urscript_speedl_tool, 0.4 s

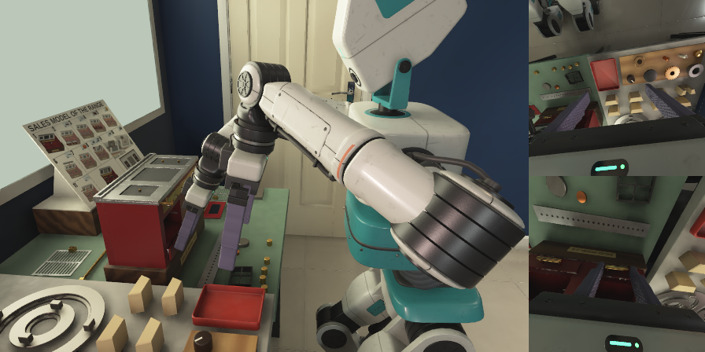R -205 479 755, -39 92 4, -11 0 -99, 59. L -51 323 509, -19 98 3, -12 0 -99, 128. Base. Camera 592, 0 38 92, 100 1 0

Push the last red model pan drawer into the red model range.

speedl(in_tool([-0.008, -0.001, 0.003, 0.00, 0.00, 0.00]), a=5) # right
rq_move(137) # right
speedl(in_tool([0.000, 0.000, 0.000, 0.00, 0.00, 0.00]), a=5) # left
rq_move(0) # left
set_base([0.000, 0.000, 0.000])
